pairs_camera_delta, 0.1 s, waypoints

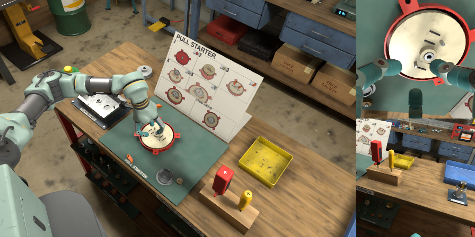R 122 502 421, 42 -62 66, 81 59 5, 142, tips 0 -82 147, 71 41 147, -71 41 147. L -98 41 1051, 17 61 77, -11 -76 63, 38, tips 0 27 147, 23 -14 147, -23 -14 146. Base. Camera 950, 3 -62 -78

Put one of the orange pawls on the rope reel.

R: position x=+0 y=+0 z=+0 | L: position x=-32 y=+26 z=-22 rotation rx=+6.3 ry=-14.0 rz=-17.4 grip=+1 thumb thumb_x=+0 thumb_y=+0 thumb_z=+0 index index_x=+1 index_y=+0 index_z=+0 middle middle_x=+0 middle_y=+0 middle_z=+0 | base forward=+0 left=+0 turn_left=+0.0
